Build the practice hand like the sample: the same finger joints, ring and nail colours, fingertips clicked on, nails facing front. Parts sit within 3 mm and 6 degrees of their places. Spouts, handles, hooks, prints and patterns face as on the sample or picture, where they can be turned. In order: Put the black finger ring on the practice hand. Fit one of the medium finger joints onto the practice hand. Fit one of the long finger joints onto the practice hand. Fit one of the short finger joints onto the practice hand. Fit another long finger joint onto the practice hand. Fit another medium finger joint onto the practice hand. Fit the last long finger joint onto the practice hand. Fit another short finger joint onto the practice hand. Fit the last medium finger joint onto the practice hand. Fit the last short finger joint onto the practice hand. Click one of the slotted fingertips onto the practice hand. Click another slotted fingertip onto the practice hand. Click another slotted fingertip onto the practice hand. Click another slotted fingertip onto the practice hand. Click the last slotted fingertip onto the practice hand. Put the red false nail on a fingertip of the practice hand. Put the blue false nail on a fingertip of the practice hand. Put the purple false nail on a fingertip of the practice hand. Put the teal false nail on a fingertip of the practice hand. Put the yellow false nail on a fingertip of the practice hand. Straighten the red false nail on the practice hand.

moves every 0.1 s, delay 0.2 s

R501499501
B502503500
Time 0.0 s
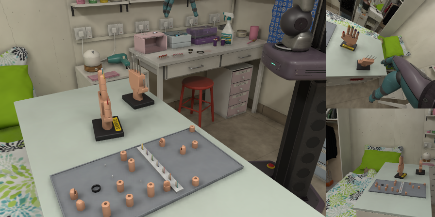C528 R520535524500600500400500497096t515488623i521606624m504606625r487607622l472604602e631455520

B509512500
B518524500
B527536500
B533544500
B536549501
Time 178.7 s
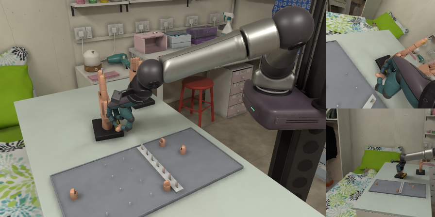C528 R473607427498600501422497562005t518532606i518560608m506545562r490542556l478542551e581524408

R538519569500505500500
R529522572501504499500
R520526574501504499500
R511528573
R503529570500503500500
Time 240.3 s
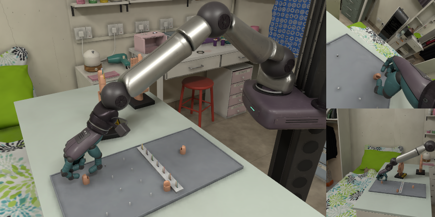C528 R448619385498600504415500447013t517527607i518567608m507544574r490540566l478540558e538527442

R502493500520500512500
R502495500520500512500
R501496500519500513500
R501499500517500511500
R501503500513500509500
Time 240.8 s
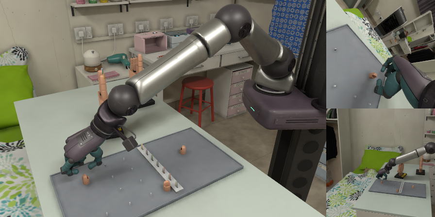C528 R447616386483594529415501447013t517527607i518567608m507544574r490540566l479539559e548528428

R501505500508500505500
R501504500504499503500
hold
R501499501
hold
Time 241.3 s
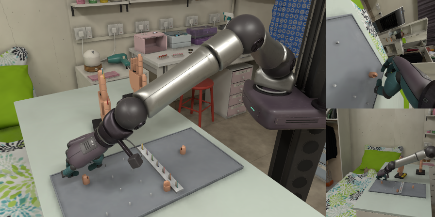C528 R447617386474587542415500447013t517527607i518567608m507544574r490540566l479539559e554533418

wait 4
R501503501500499500500
R502507501500498500500
R502512501
R502514501500498500500t500505500i500495500
R501514501
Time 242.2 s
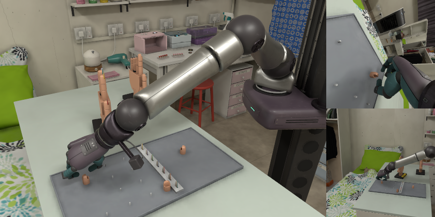C528 R447619386473587542416500445013t517527607i518567608m507544574r490540566l479539559e554533418

R501513501i500495500
Ri501495500
R501503501
Rt500499499i500497499r500500499
Rt501503497i501496497m500500497r500500497l500500498
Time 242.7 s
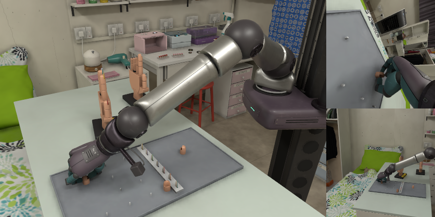C528 R447624386473587541417500445006t517532607i518561608m507544574r490540566l479539559e553536417

Rt501506497i501494496l501500497
R501500501t501506497m500500497r500500497
Rt501507498i501492497m500500497r500500497l501501497
Rm500500497r500500497
R501495501m500500497r500500497l500500498
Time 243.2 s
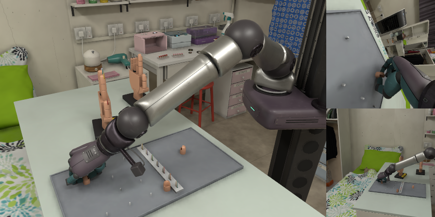C528 R447624386473587541417500445005t517532606i518560608m507544570r490540562l479539556e553536417

R501488501m500500497r500500497l500500498
R501474504
R502457508m500500497r500501497l500501498
R504443516
R506434527t501507496m500500497l500501498
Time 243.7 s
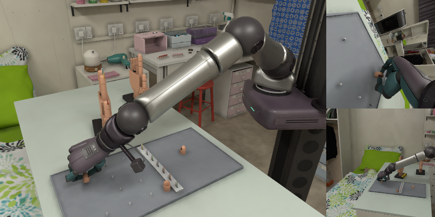C528 R447620387472587541417500444005t518532607i518560608m507544566r491540559l479540553e554534418

R508432538m500501498r499501499
R510433548500501500500
R512437555
R513442560r500501499l500501499
R513447564
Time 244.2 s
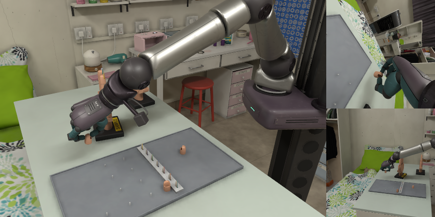C528 R450592401472587541417500445005t518532607i518559608m507545563r490542557l478541551e561511432

R514451566
R514454569
R515457571
R516460573500501500500
R516462574
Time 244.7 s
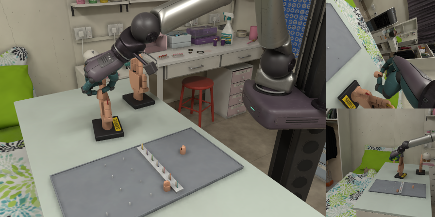C528 R456572428472587541416500445005t518532607i518559608m507545563r490542556l478542550e570495451

R516466575
R516469576
R517472578
R517475579
R517479580
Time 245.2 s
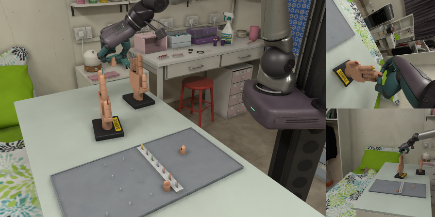C528 R461559455472587542416499446005t518532607i518559608m507545563r490542556l478542550e579488466

R517484581500501500500
R517489581
R517496582
R517506579
R516518575
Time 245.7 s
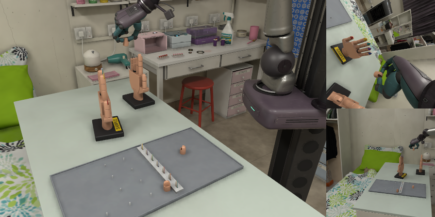C528 R469552491473587542416499446005t518532607i518559608m507545563r490542556l478542550e589484478

R514530563
R511539546
R507540529
R504534514
R502523506
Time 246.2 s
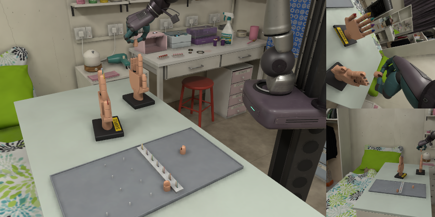C528 R473562513473587541416499446005t518532607i518559608m507545563r490542556l478542550e588484483

R502512502
hold
hold
R501500500
hold
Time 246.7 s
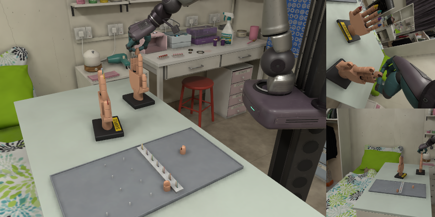C528 R474570516473587542416500446005t518532607i518559608m507545563r490542556l478542550e585485486

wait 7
R501499499
hold
hold
hold
R501499500499502495500t500510494i502490494l500500501
R500499501499504490500t502519488i504482488m500500501r500500501
R499499501499505487500t503527480i506475480
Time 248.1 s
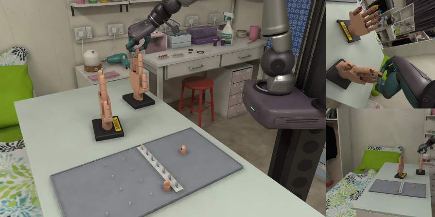C528 R474570515474587542415500447005t518532607i518560608m507545563r490542556l478542551e584485486

R498500501499505486500t504528480
R499503501500504490500t504529479i507473479m500500499r500501499
R501506501500503494500
R502509501
R502512500e494502497
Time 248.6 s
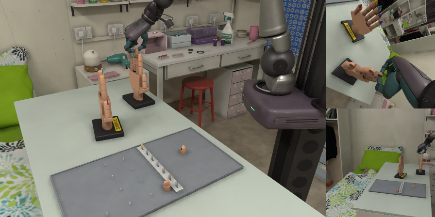C528 R474571515490590542414513451004t517533607i518560608m507545563r490543556l478542551e579487483

R501514500
R501516499
R502517500
R502517500
R502517500
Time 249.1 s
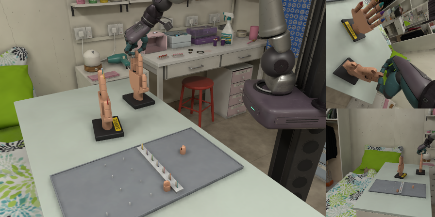C528 R474573516490590542413513453004t514534607i518560608m507545563r490543556l478542551e577487483

hold
R502512500
R501508500
R501505500
R501502500
hold
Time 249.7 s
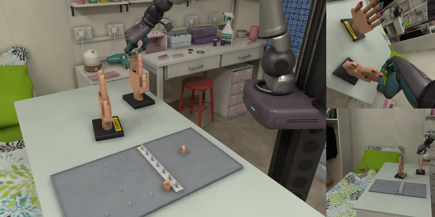C528 R474573516490590542413512453004t514534606i518561607m507545563r490543556l478542551e577487483

R501502500
hold
hold
hold
hold
hold
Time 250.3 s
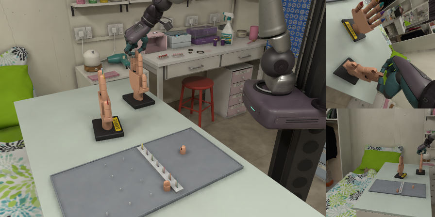C528 R474573516491590542413513452004t514534607i518560608m507545563r490543556l478542551e577487483

R502502500501505503500
R502502500503510506500
R503502500504515508500
R503502500504516508500
R502502500503512506500
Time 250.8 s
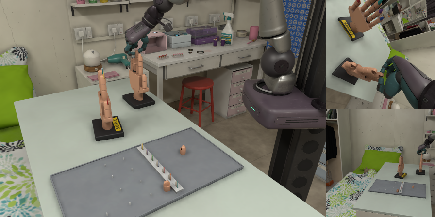C528 R474573516491589544410511458004t514534607i518560608m507545563r490543556l478542551e578487482

hold
hold
hold
hold
hold
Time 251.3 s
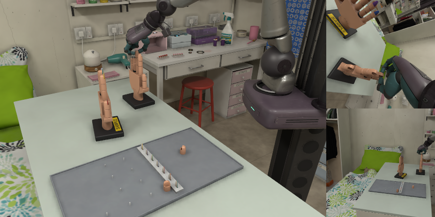C528 R474573516491587548405506470004t514534607i518560608m507545563r490543556l478542551e580486477

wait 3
R501500501t504515491i503484491
R501499501t499500500i500499500
R501498501t500498500i500502500
R502498500t499495500i499504499
Rt500489499i498511499m500499503r500499502l500499501
Rt501488501i498512500m500499507r500500504l501497503
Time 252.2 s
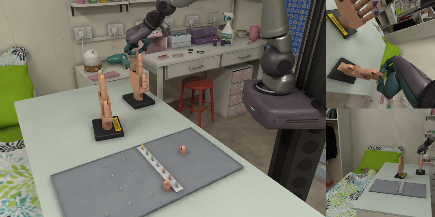C528 R474573516491587548405507470005t513533607i518561608m507545563r490543556l478542551e580486477

Rt502492501i498508500m500498507r500499504l500499503
Rt503497500m500499507r500498506l501499505
Rm500500505r500498505l501499504
Rr500499504l501499504
R501495498t501505499i500495500m500501502r500500503l500500503
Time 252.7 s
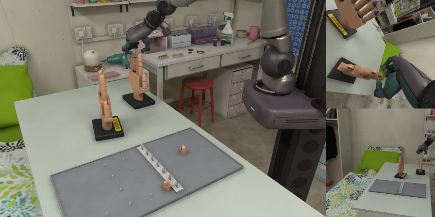C528 R475572516491587548405507470022t516521607i517573607m507543571r490541562l478540556e580486477

R502488494499498500500t501505500l500500502
R505484481498494500500i501495500
R510485465496488500500
R515491448495483499500t500501500
R517497435493479498500t500497500
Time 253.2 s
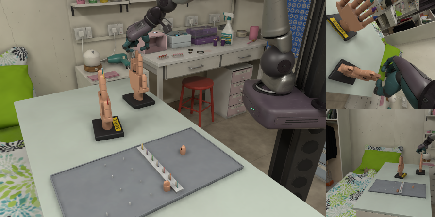C528 R475569512489588547406506467015t517526606i517568607m507544574r490541566l479539560e582486477

R518503429493477497500t500502499i501495499m500500499r500500499l500500499
R518506426492476496500t500501500i500499500m499500500r500499500l501500500
R519509425492476495500t500505499i500496499m500500499r500500499l500500499
R519512425492476495500t500501500i499502501m500500501r500500501l500500501
R519514424493476495500
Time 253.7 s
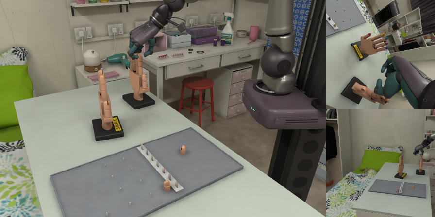C528 R482570482480592532422505438012t517527606i518565607m506544573r490540565l479539559e592484478

R518516424493476495500
R518517424494475494500
R518519425494475494500
R517520426494476493500
R517521426495476493500e471507489
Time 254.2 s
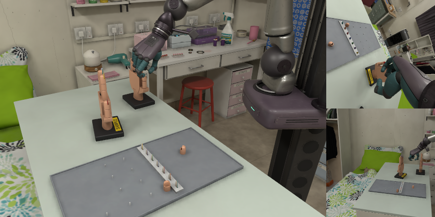C528 R488576454479596519445504417012t517528606i517566608m506544574r490540566l479539560e590484478

R517523426495476493500
R517525426496476493500
R517527426496476493500
R517528427497477492500
R516530428498477492500
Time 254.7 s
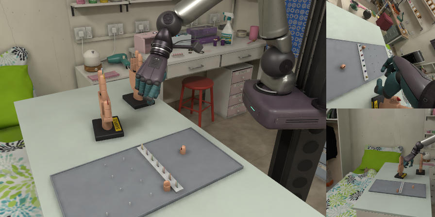C528 R495586420485599505480502402012t517528606i517566608m506544574r490540566l479539560e575488472

R516533429498477492500
R515537431499478493500
R515542434499479493500e455539463
R513545443499482494500e460541463
R511546456499486495500
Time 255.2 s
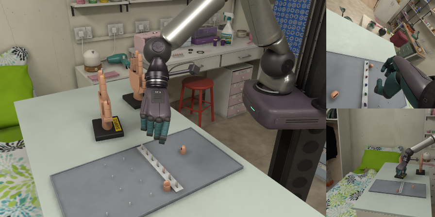C528 R501600390495600501511501401012t517528606i517566608m506544574r490540566l479539560e556500461

R507541471499491497500
R505533485
R503522494
hold
hold
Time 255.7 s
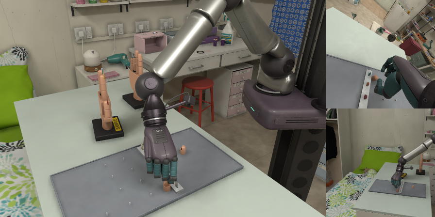C528 R504616378500600500525500403012t517528606i517566608m506544574r490540566l479539560e546511453

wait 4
R500499501
R500499502
hold
hold
hold
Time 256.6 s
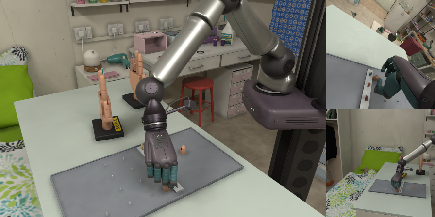C528 R504618378500600499524499403012t517528606i517566608m506544574r490540566l479539560e545513452

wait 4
R500503500
R499508500500501500500
R499513500
R500516501t500505500i500495500
R500515501
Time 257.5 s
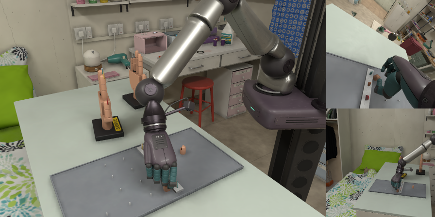C528 R503620378500600500524499403012t517528606i517566608m506544574r490540566l479539560e544514452

R501514501i500495500
R501510501i500496500
Rt500497500i500499499
Rt501500499i501496498m500500499r500500499l500500499
Rt501504498i501494497m500500497r500500497l501500497
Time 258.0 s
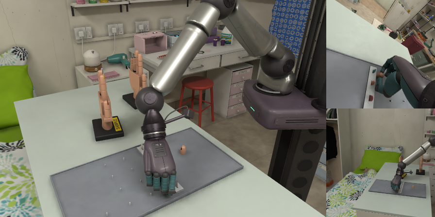C528 R503625378500600499524499403006t517532606i518561608m507544574r490540566l479539560e541517451

Rt501507497i501494497
Rm500500497r500500497
Rt500507497i501493497m500500497r500500497l501500497
Rm500500497
R501495501i501492497m500500497r500500497
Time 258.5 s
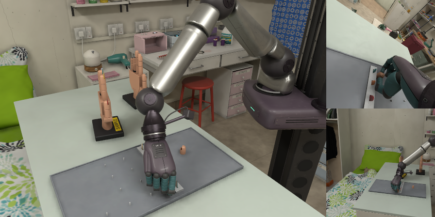C528 R503625378500600499524499403005t518532606i518560607m507544570r490540562l479539557e541517451

R501489501m500500497r500500497l500500498
R501480504500498500500
R503472510500493501500m500500497r499501497l500500498
R505470518500488500500
R507473524500483500500m500500497l500501498
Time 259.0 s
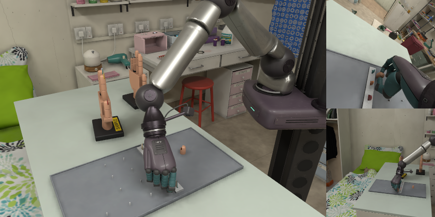C528 R503620378500600500526500403005t518532606i518560608m507544566r491540559l479539553e543514453

R507480528500479500500
R508486530500477500500m500501498r500501499l500501499e500496510
R508493531500476500500
R508500531500477500500
R508509530500478500500r500501499l500501499
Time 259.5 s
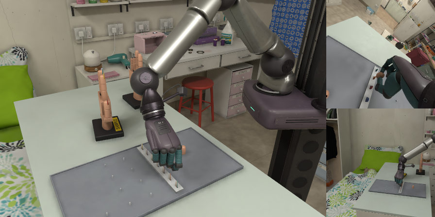C528 R506613389500600499551500414005t518532606i518560608m507545563r490542557l478540551e544511458

R507520527500480500500
R506527521500484499500
R504528514500490499500
R503524507500495500500
R502518503
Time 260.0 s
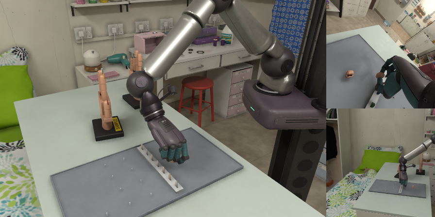C528 R508620399500600499572499430005t518532606i518560608m507545563r490542556l478541551e540515460

R502512501
hold
hold
hold
Rt500503498i501496498
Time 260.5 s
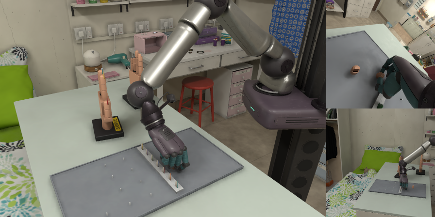C528 R509625399500600499573500431005t518532606i518560608m507545563r490542556l478541551e538517460

R501500501t501500500i500499500
Rt500498500i500502500
Rt500495501i500504500
Rt499494502i499505500
Rt499496500
Rt500499499m500499505r500500503l500500503
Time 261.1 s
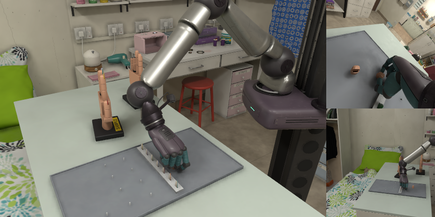C528 R509625399500600499573500431011t518528607i518564608m507545563r490542556l478541551e538518460

Rm500499506r500499504l500499503
Rm500500506r500498507l501498506
R501498501m500500506r500500504l500499503
R501492501m500500505r500500504l500500502
R501483501m500499505r500500502l500500502
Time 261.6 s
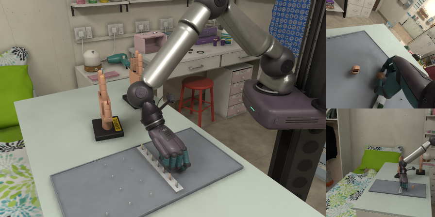C528 R509625399500600499573500431013t517527606i517566608m507544569r490541561l478540555e538518460

R501476501500505500500r500500502
R501475502499514502500r500500502
R502479502497525503500r500500502l501500502
R502484503497534505500e526469516
R503489503496540506500r500499501e529469515
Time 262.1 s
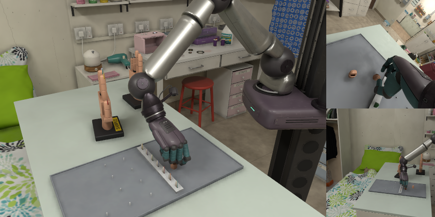C528 R509618399498600498564500423013t517527606i517566608m507543574r490541565l478539558e542511463

R502492502497543506500
R503494502498544507500
R503495502499543507500
R503496502500543508500
R503496502500543508500
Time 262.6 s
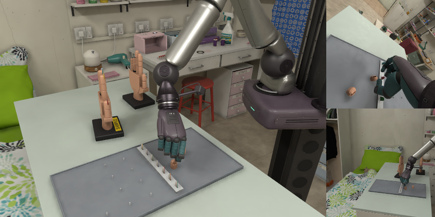C528 R509615399490599498517500401013t517527606i517566608m507543574r490540566l479539559e552501467

R503496502501543508500
R502497502502543507500
R501497501503543507500e537490460
R500497500504544507500e534494456
R501497500505544507500
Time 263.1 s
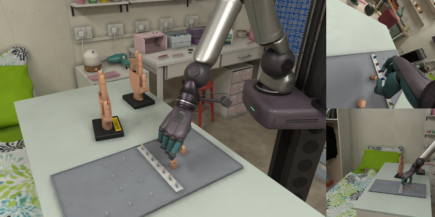C528 R510613400482598510452500412013t517527606i517566608m507543574r490540566l479539559e566494463

R501497501506544506500
R501499501507543504500
R501499501507543503500
R501500500507543502500
R501500500508543502500
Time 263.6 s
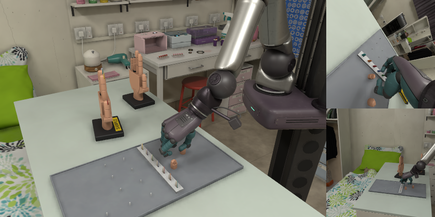C528 R509613401486595527410500456013t517527606i517566608m507543574r490540566l479540559e571495449

R500500500508543501500
R500500500508543500500
R500501501508543499500e484530466
R500502502508543498500
R499503502508543498500
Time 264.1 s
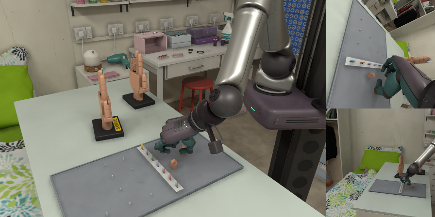C528 R510613401506592539401500515013t517527606i517566608m507543574r490540566l479540559e566504437

R499504503507542497500
R499507503506536497500
R500510503504526497500
R500510502502515498500
R500507502501507499500
